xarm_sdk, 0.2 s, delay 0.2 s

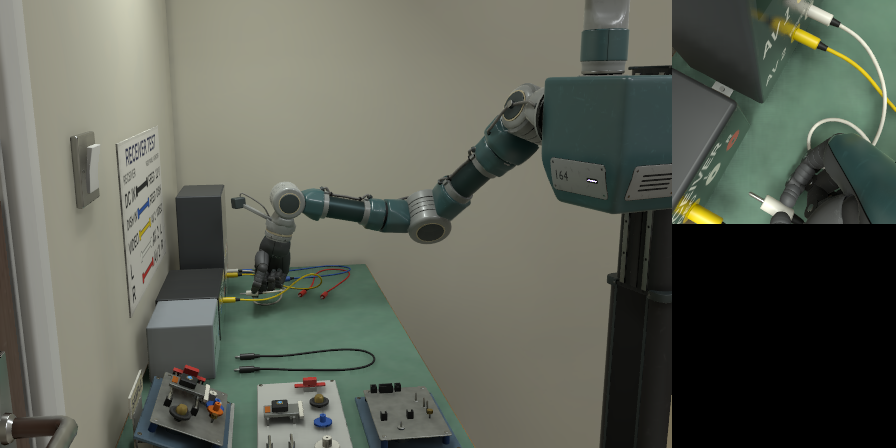R 564 -438 39, 41 49 -77, -14 -80 -58, 0, tips 19 36 106, 19 56 108, 7 45 63, -10 43 56, -22 42 51. Base. Camera 874 922 495, -34 -92 -21, -94 35 -1
arm.set_servo_cartesian([563.9, -437.5, 39.4, -143.0, -15.4, -21.0])
arm.set_gripper_position(0)
arm.move_thumb(19.4, 36.1, 106.1)
arm.move_index(18.6, 56.0, 108.0)
arm.move_middle(6.7, 45.1, 62.8)
arm.move_ring(-10.3, 43.3, 55.7)
arm.move_little(-22.0, 41.7, 50.5)
base.move(0.0, 0.0, 0.0)

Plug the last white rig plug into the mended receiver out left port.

arm.set_servo_cartesian([578.8, -439.9, 38.1, -142.9, -15.4, -20.6])
arm.set_gripper_position(3)
arm.move_thumb(20.9, 48.1, 99.1)
arm.move_index(20.9, 45.0, 101.4)
arm.move_middle(6.8, 44.3, 63.4)
arm.move_ring(-10.7, 42.8, 55.4)
arm.move_little(-21.2, 40.9, 51.1)
base.move(0.1, 0.0, 0.0)
